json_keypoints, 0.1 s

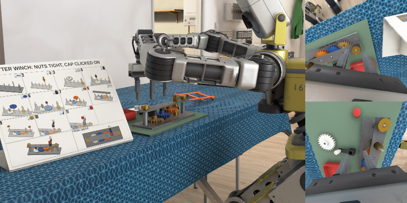R 481 -35 108, 1 0 -100, -100 -5 -1, 41. L 458 148 123, 0 0 -100, 73 69 0, 41. Base. Camera -129 1415 367, 40 -90 -19, -92 -40 0
{"right": {"points": [480.0, -35.1, 227.5, 511.5, -33.5, 107.8, 450.7, -36.4, 107.3]}, "left": {"points": [457.4, 147.9, 242.7, 480.1, 169.4, 122.8, 435.4, 127.2, 122.5]}, "base": [0.0, 0.0, 0.000]}

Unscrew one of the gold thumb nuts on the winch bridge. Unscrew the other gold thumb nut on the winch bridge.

{"right": {"points": [467.0, -44.6, 235.5, 495.1, -59.0, 115.8, 441.0, -31.0, 115.3]}, "left": {"points": [457.3, 148.0, 242.7, 480.1, 169.5, 122.9, 435.4, 127.3, 122.6]}}
